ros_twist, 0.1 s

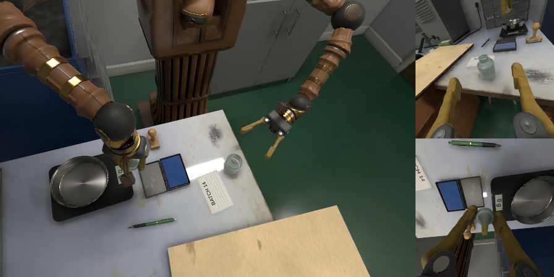R 508 -318 142, 0 0 -100, -38 -93 0, 31. L 529 69 81, 33 -91 -24, -94 -34 0, 100. Camera 758 -288 733, -39 28 -88, 35 93 14

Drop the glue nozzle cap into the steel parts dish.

right_twist: {linear: {x: -0.041, y: -0.221, z: -0.041}, angular: {x: 0.03, y: -0.01, z: -0.58}}
right_gripper: {position: 0.020}
left_twist: {linear: {x: 0.000, y: 0.000, z: 0.000}, angular: {x: 0.00, y: 0.00, z: 0.00}}
left_gripper: {position: 0.100}
